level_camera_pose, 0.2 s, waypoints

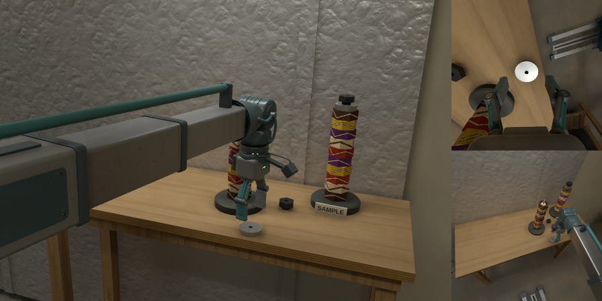R 71 449 936, 0 100 0, -57 0 -82, 70. Camera 506, 1 31 95, 100 -3 0
R518612484500600500443500418070

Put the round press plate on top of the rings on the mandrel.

R518617484
